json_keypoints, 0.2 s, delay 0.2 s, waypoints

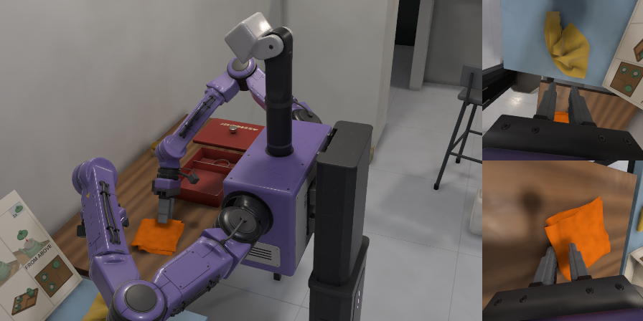R 430 -30 805, -7 51 -86, -12 85 51, 24. L 362 302 971, 0 0 -100, 100 1 0, 24. Base. Camera -323 1054 1803, 35 -77 -53, -92 -38 -5
{"right": {"points": [437.9, -91.0, 908.3, 432.2, -49.1, 793.9, 427.0, -11.5, 816.4]}, "left": {"points": [362.0, 301.6, 1091.2, 384.0, 302.0, 971.1, 339.7, 301.8, 971.2]}, "base": [0.0, 0.0, 0.000]}

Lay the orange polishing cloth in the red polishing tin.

{"right": {"points": [438.3, -91.6, 907.4, 432.5, -50.6, 792.6, 427.4, -12.9, 814.8]}, "left": {"points": [361.9, 301.5, 1091.2, 384.0, 302.0, 971.2, 339.6, 301.8, 971.2]}}
